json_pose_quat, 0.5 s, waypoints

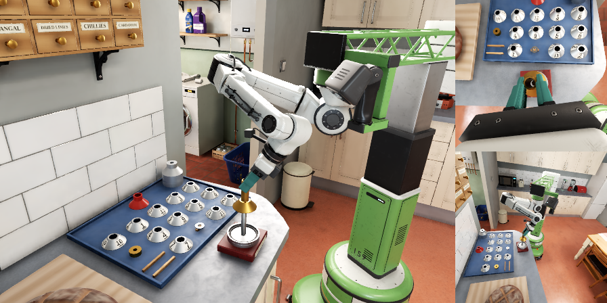R 655 3 223, 36 -40 -84, -75 -67 0, 23. Base. Camera 1120 692 689, -46 -79 -40, -87 50 1
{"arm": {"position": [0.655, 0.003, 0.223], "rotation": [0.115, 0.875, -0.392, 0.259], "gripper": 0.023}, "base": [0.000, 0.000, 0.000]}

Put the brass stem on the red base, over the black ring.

{"arm": {"position": [0.656, 0.001, 0.174], "rotation": [0.115, 0.878, -0.392, 0.250], "gripper": 0.000}}
